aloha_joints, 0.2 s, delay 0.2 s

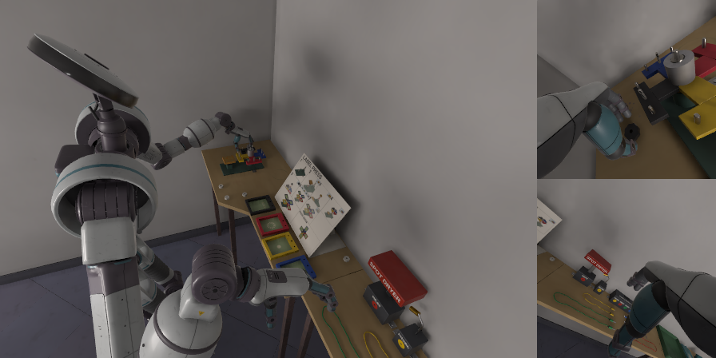R joints 1 43 55 141 50 -97 3, 396 -574 386, 27 -26 -93, 95 -11 30, 119, tips 21 -14 152, 30 130 154, 6 130 155. L joints 20 41 17 82 47 -69 -20, 636 676 42, 2 2 -100, -100 1 -2, 50, tips 21 -23 153, 34 -93 155, 9 -93 155. Torso joints 555. Base. Camera 200 -827 1019, 30 72 -62, 93 -36 3
[0.352, 0.715, 0.305, 1.436, 0.827, -1.198, -0.356, 0.42, 0.021, -0.023, 0.153, 0.034, -0.093, 0.155, 0.009, -0.093, 0.155, 0.009, 0.758, 0.957, 2.457, 0.873, -1.687, 0.057, 1.00, 0.021, -0.014, 0.152, 0.030, 0.130, 0.154, 0.006, 0.130, 0.155, 0.555, 0.000, 0.000, 0.000]

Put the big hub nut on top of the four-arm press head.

[0.368, 0.710, 0.282, 1.382, 0.833, -1.193, -0.373, 0.42, 0.021, -0.023, 0.153, 0.034, -0.093, 0.155, 0.009, -0.093, 0.155, 0.010, 0.759, 0.954, 2.457, 0.872, -1.687, 0.058, 1.00, 0.021, -0.014, 0.152, 0.030, 0.130, 0.154, 0.006, 0.130, 0.155, 0.555, 0.000, 0.000, 0.000]
